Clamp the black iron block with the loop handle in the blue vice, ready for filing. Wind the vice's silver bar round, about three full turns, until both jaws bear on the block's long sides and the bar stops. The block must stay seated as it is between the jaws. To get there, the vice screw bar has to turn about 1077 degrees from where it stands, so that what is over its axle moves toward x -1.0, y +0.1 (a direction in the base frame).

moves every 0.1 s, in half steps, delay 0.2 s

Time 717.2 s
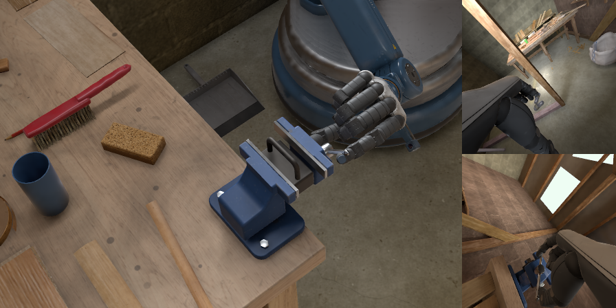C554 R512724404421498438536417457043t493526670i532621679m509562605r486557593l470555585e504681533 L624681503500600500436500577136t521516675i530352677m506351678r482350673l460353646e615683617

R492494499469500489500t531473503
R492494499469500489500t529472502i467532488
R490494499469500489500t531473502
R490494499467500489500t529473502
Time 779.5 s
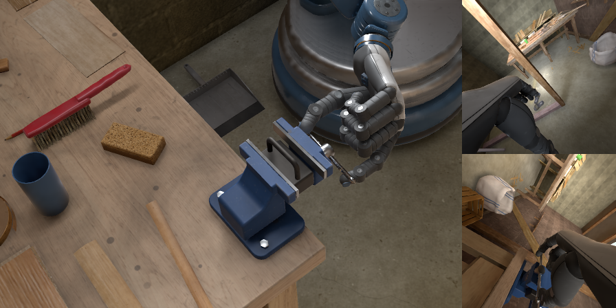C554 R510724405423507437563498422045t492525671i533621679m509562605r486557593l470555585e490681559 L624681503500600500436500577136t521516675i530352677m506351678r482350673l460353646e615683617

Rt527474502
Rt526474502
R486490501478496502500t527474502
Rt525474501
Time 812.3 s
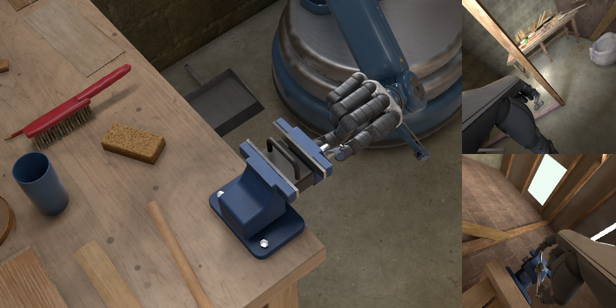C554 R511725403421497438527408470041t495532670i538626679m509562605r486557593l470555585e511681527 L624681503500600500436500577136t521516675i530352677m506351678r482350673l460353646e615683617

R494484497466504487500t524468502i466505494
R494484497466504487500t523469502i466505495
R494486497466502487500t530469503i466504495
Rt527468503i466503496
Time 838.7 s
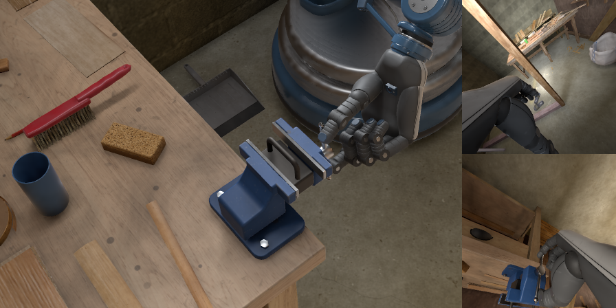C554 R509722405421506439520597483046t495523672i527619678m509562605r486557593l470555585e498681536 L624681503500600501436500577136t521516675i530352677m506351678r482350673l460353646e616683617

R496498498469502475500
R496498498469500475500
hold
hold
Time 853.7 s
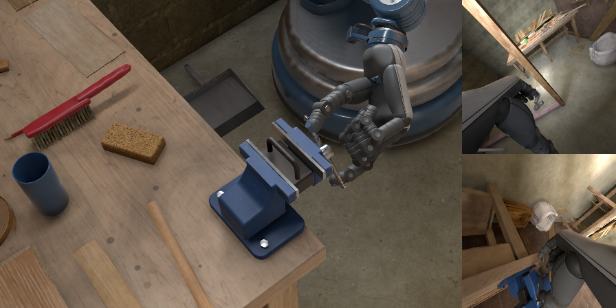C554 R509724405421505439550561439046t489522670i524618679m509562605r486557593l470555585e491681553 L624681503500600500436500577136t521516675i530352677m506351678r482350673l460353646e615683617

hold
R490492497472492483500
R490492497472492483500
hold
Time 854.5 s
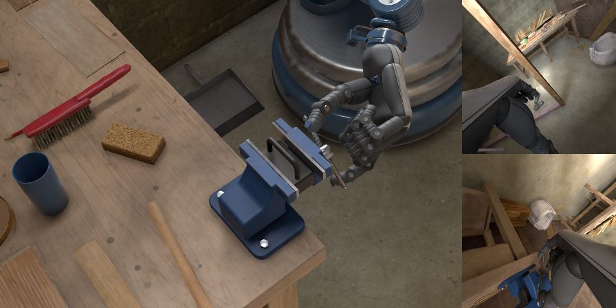C554 R509724405421505439552557437046t489522670i525618679m509562605r486557593l470555585e491681554 L624681503500600500436500577136t521516675i530352677m506351678r482350673l460353646e615683617

hold
Ri474536488
R490490497474492485500
hold
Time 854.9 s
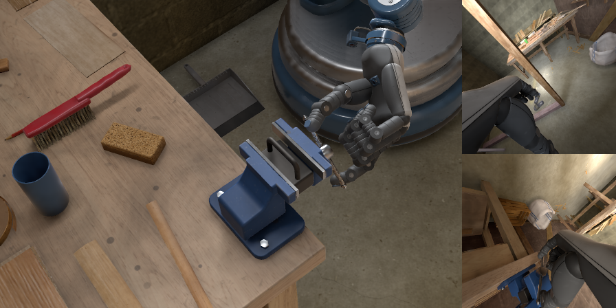C554 R509724405421504439552557436047t488522670i524618679m509562605r486557593l470555585e492681554 L624681503500600500436500577136t521516675i530352677m506351678r482350673l460353646e615683617

Ri475536488
R492490497474492485500
R492490497474492483500
hold
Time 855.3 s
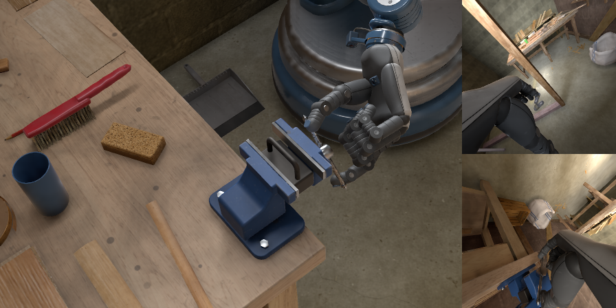C554 R509724406421504439552556436047t489522670i523618679m509562605r486557593l470555585e492681555 L624681503500600500436500577136t521516675i530352677m506351678r482350673l460353646e615683617

R492490497474492485500
hold
Re482496520
R492488497474492485500e475494515
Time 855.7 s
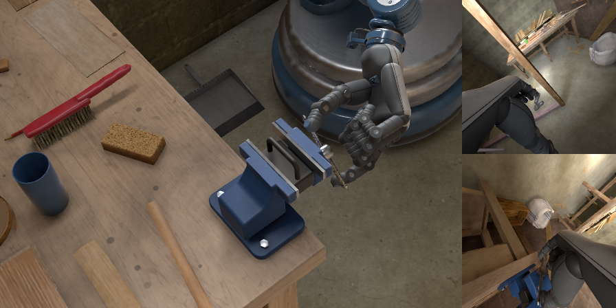C554 R509724405421505439553555435047t488522670i523618679m509562605r486557593l470555585e492681555 L624681503500600500436500577136t521516675i530352677m506351678r482350673l460353646e615683617

Re480494518
hold
R490488497
R490488497474490487500
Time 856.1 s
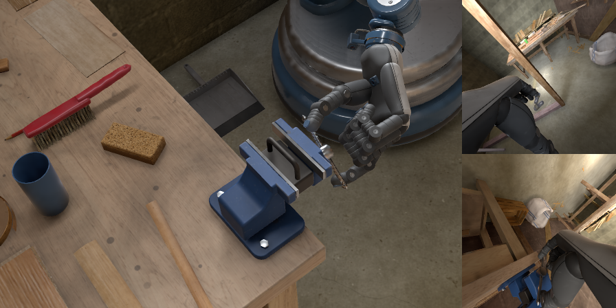C554 R509725406420505440553553434047t488522670i523618678m509562605r486557593l470555585e489680553 L624681503500600501436500577136t521516675i530352677m506351678r482350673l460353646e615683617

hold
R490488497474492485500
hold
hold
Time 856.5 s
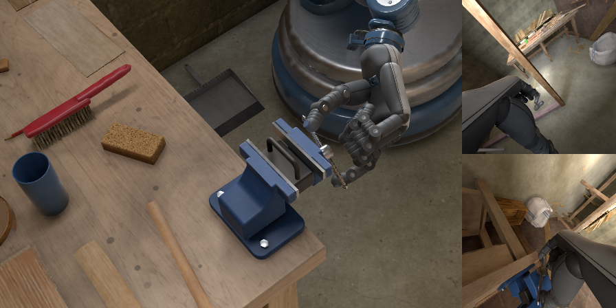C554 R509725406421504439553553434047t488522670i522619678m509562605r486557593l470555585e489680554 L624681503500600501436500577136t521516675i530352677m506351678r482350673l460353646e615683617

R490488497474490487500
hold
R492488497474492487500e486496522
R492488497474492487500e480494516
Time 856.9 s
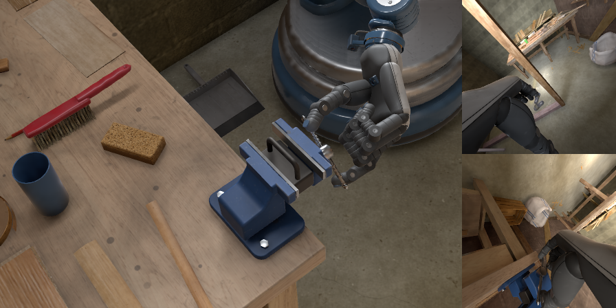C554 R509725405421505439554551433047t488522670i522618678m509562605r486557593l470555585e490680554 L624681503500600500436500577136t521516675i530352677m506351678r482350673l460353646e615683617

R490488497474490487500
R490488497475490489500
R490488497473490489500
hold
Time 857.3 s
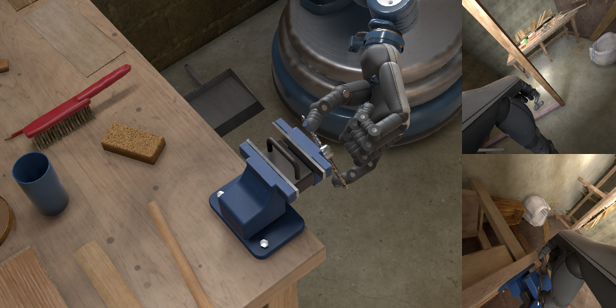C554 R509725405420506440555549432047t488522670i522618678m509562605r486557593l470555585e488680553 L624681503500600500436500577136t521516675i530352677m506351678r482350673l460353646e615683617

R490488497t530477503
R490488497475490491500t530477503
hold
R490488497475490491500
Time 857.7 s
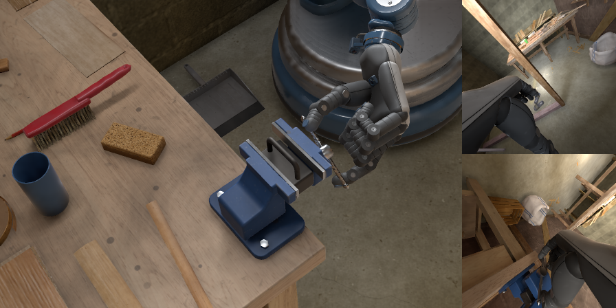C554 R509725405420506440555547431046t487522670i522618678m509562605r486557593l470555585e488680553 L624681503500600500436500577136t521516675i530352677m506351678r482350673l460353646e615683617

hold
R490488497473490493500t530477503
hold
R488486497475488493500
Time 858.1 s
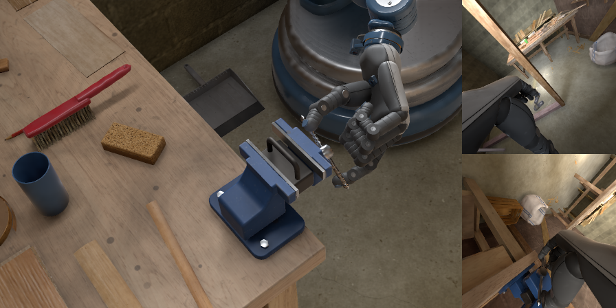C554 R509725405420506440556545430046t487522670i522618678m509562605r486557593l470555585e489680554 L624681503500600500436500577136t521516675i530352677m506351678r482350673l460353646e615683617

R488486497475490493500t530477503
hold
R488486497475488493500
hold
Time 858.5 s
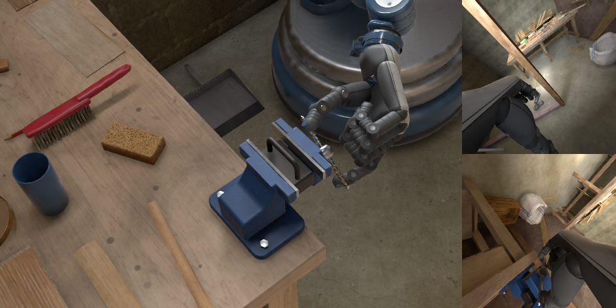C554 R509725405420506440556543429046t486522670i522618678m509562605r486557593l470555585e489680554 L624681503500600500436500577136t521516675i530352677m506351678r482350673l460353646e615683617

R490486497475488495500
R490486497475488495500
R488486497475488495500
Rt531477503
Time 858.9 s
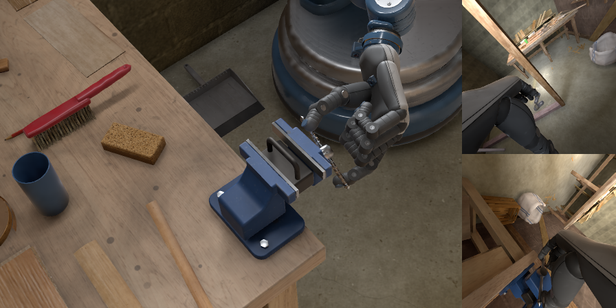C554 R509725405420507440557541428046t485522670i522618678m509562605r486557593l470555585e489680555 L624681503500600500436500577136t521516675i530352677m506351678r482350673l460353646e615683617

R488486497475488497500
R488486497475488497500
R488486497475488495500
hold
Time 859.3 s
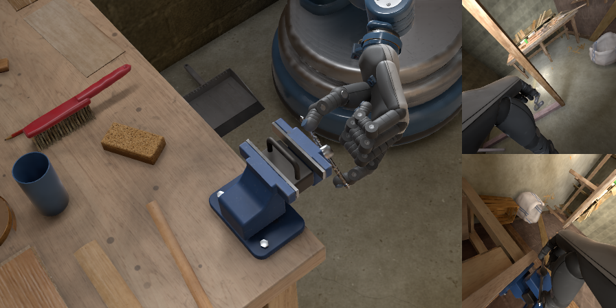C554 R509725405420507440557539428046t485522669i522618678m509562605r486557593l470555585e490680555 L624681503500600500436500577136t521516675i530352677m506351678r482350673l460353646e615683617

hold
hold
hold
hold
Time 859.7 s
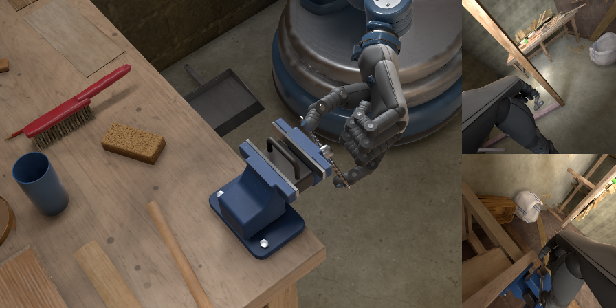C554 R509725405420507440558537427046t484523669i522618678m509562605r486557593l470555585e490681556 L624681503500600500436500577136t521516675i530352677m506351678r482350673l460353646e615683617

R490484497478488498500
hold
R490484497477488496500
hold
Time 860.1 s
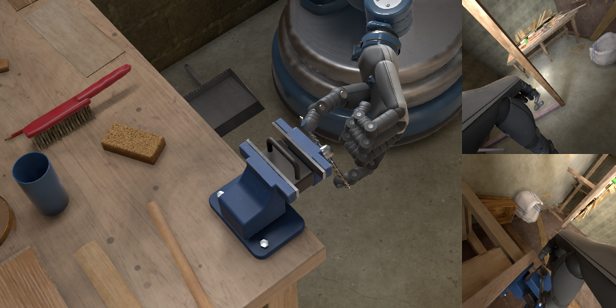C554 R509726405420507440558537427046t484522669i521618678m509562605r486557593l470555585e490681556 L624681503500600500436500577136t521516675i530352677m506351678r482350673l460353646e615683617

hold
hold
R488484497478488498500i478537488
hold
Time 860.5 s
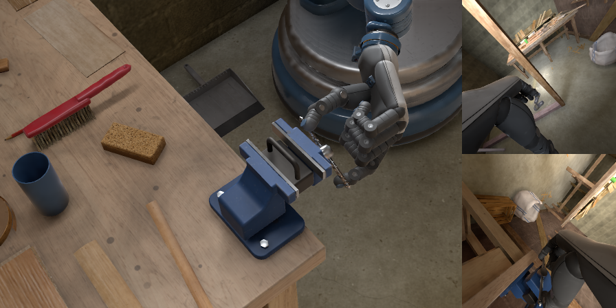C554 R509726405420507440558535427046t484522669i521618678m509562605r486557593l470555585e490681556 L624681503500600500436500577136t521516675i530352677m506351678r482350673l460353646e615683617

hold
Ri479537488
hold
Ri480537489
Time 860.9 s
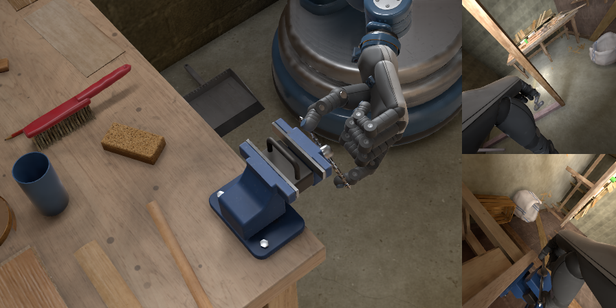C554 R509726405420507440558535427047t484522669i520618678m509562605r486557593l470555585e490681556 L624681503500600500436500577136t521516675i530352677m506351678r482350673l460353646e615683617

R490482497i481537489
R490482497477490496500
Ri482537489
hold
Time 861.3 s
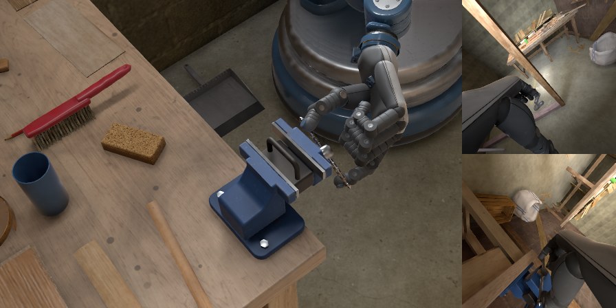C554 R509726405420506440558535427047t485522669i520618678m509562605r486557593l470555585e490681557 L624681503500600500436500577136t521516675i530352677m506351678r482350673l460353646e615683617

hold
Ri482537489
R488484497478488498500
R490484497477490496500i483537489
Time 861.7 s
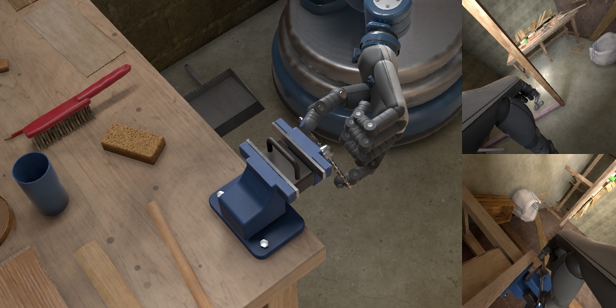C554 R509726405420506440558534426047t486522669i520618678m509562605r486557593l470555585e491681557 L624681503500600500436500577136t521516675i530352677m506351678r482350673l460353646e615683617

R490484497477490496500
Ri483538489
R488484497478490498500
hold
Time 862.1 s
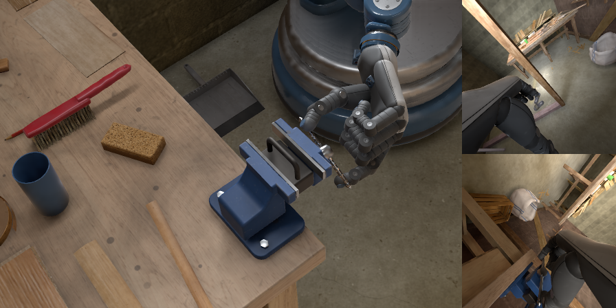C554 R510726405420507440559531426047t485522669i521618678m509562605r486557593l470555585e491681557 L624681503500600500436500577136t521516675i530352677m506351678r482350673l460353646e615683617

Ri483538489
R488486497478488500500
hold
R488486499478490500500
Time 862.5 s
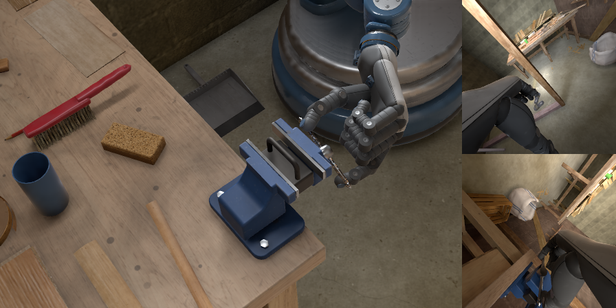C554 R510726405420507440559530425047t486522669i522618678m509562605r486557593l470555585e491681557 L624681503500600500436500577136t521516675i530352677m506351678r482350673l460353646e615683617

hold
R488486499480490500500i482538489
R488486499480490500500i481538489
R486486500478490500500
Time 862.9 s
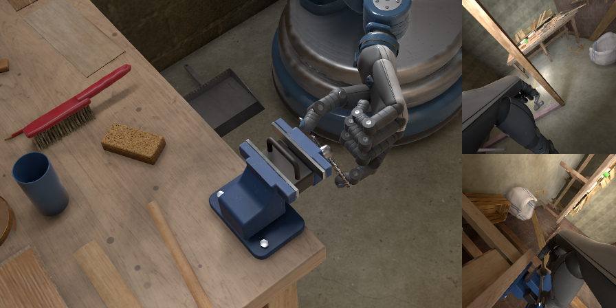C554 R510726405420507440560527425046t485522669i522618678m509562605r486557593l470555585e491681558 L624681503500600500436500577136t521516675i530352677m506351678r482350673l460353646e615683617

hold
R486486500i480538489
R486486500480490502500
R486486500478490502500
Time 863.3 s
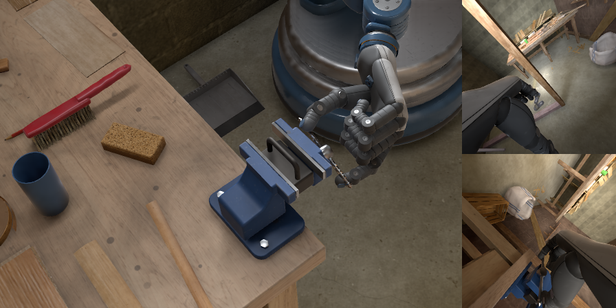C554 R510726405420507440560525424046t485522669i523617678m509562605r486557593l470555585e492681558 L624681503500600500436500577136t521516675i530352677m506351678r482350673l460353646e615683617

Ri479538489
R486486500478490502500
hold
Ri478538488
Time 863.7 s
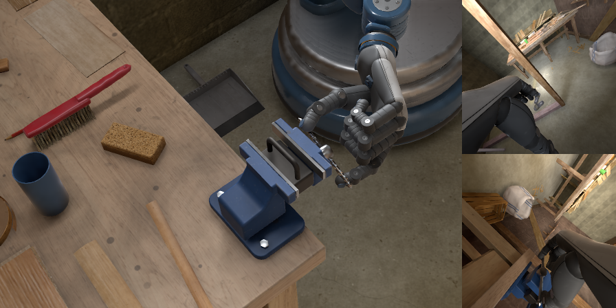C554 R510726405421507440560523424046t485522669i523618678m509562605r486557593l470555585e492681558 L624681503500600500436500577136t521516675i530352677m506351678r482350673l460353646e615683617

R486486500480490504500
Ri477537488
R486486500478490504500
hold
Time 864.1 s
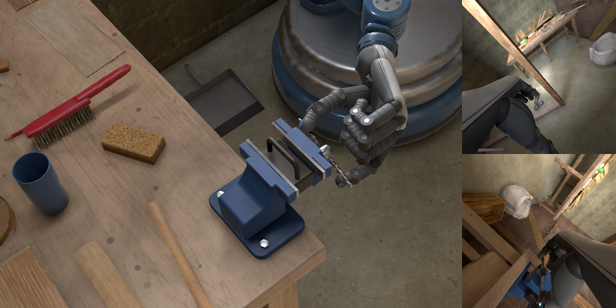C554 R510726405421508440560521423046t485522669i523618678m509562605r486557593l470555585e492681558 L624681503500600500436500577136t521516675i530352677m506351678r482350673l460353646e615683617

R486486500i476537488
R486486500481490506500
hold
Ri475537488
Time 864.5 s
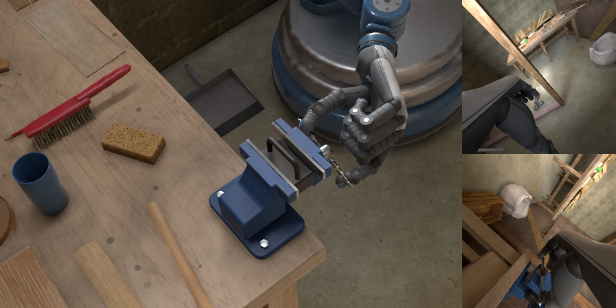C554 R510726405421508440561520423046t485522669i523618678m509562605r486557593l470555585e492681559 L624681503500600500436500577136t521516675i530352677m506351678r482350673l460353646e615683617

hold
Ri476537488
hold
R486484500481490506500
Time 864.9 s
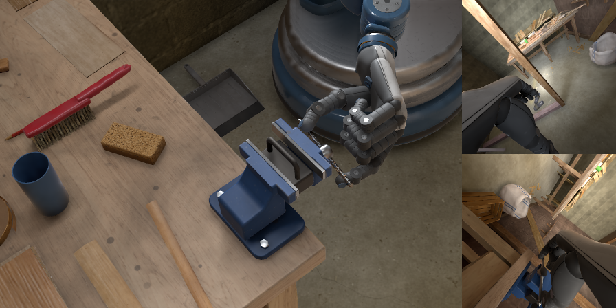C554 R510726405421508440561519423046t485522669i522618678m509562605r486557593l470555585e492681558 L624681503500600500436500577136t521516675i530352677m506351678r482350673l460353646e615683617

hold
hold
R486484500481490506500
Ri478536488
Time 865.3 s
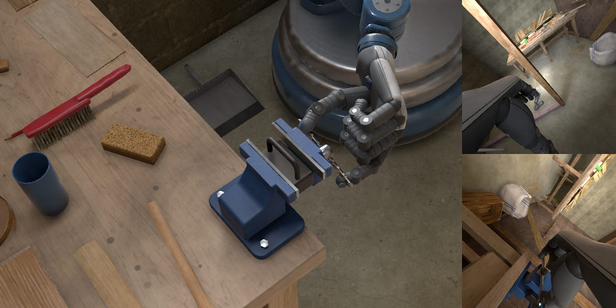C554 R510726405421508440561519423046t485522669i521618678m509562605r486557593l470555585e492681558 L624681503500600500436500577136t521516675i530352677m506351678r482350673l460353646e615683617

hold
R486482500481490506500i479536488
hold
R488482499480490504500i480536489
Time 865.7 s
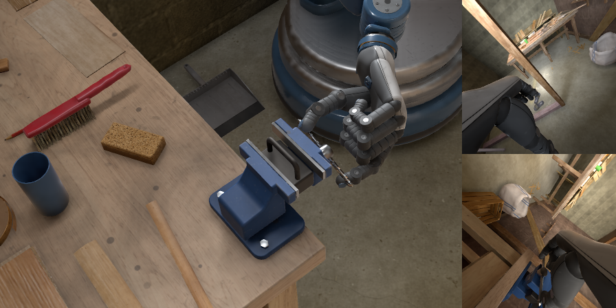C554 R510726405421508440561518423047t485522669i520618678m509562605r486557593l470555585e492681558 L624681503500600500436500577136t521516675i530352677m506351678r482350673l460353646e615683617

hold
Ri481537489
hold
R486482500480490504500i482537489
hold
R488482499480490504500i482537489
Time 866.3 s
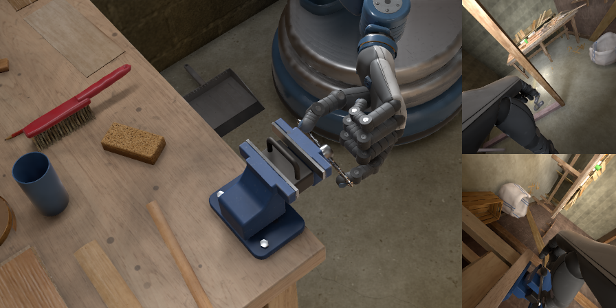C554 R510726405421508440561518422047t486522670i520619678m509562605r486557593l470555585e492681558 L624681503500600500436500577136t521516675i530352677m506351678r482350673l460353646e615683617

Ri483537489
R488482499480490504500
hold
R488482499480490504500
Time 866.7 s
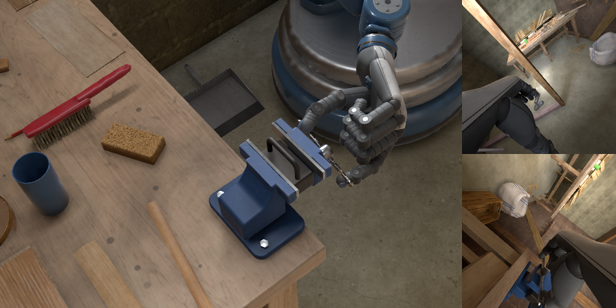C554 R510726405421507440561517422047t486522670i520619678m509562605r486557593l470555585e492681559 L624681503500600500436500577136t521516675i530352677m506351678r482350673l460353646e615683617

Ri483537490
R486482500478490504500
Ri483537489
R488484499480490502500t529477503i483537489
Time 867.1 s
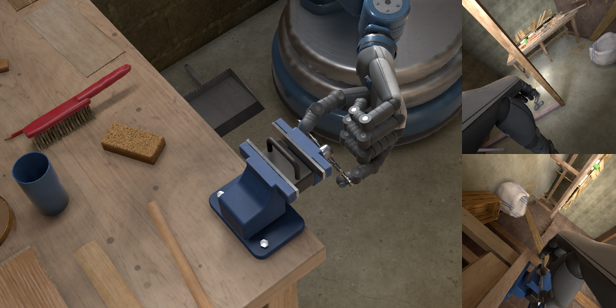C554 R510726405421507439561516422047t487522670i521619678m509562605r486557593l470555585e492681559 L624681503500600500436500577136t521516675i530352677m506351678r482350673l460353646e615683617

R488484497
R488484499480490504500
R486484500479490506500
R486484500479490506500
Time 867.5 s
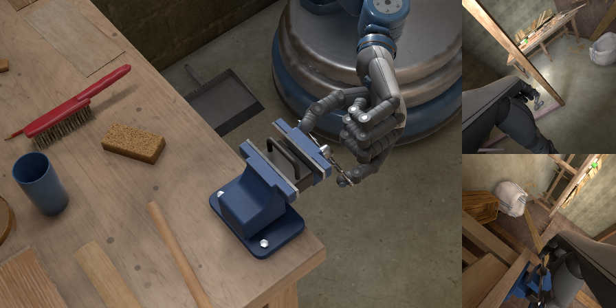C554 R510726405421508439561514422046t487522670i522618679m509562605r486557593l470555585e492681559 L624681503500600500436500577136t521516675i530352677m506351678r482350673l460353646e615683617

Ri482537489
R486484500481490506500
R486484500479490506500
R486484500479490506500
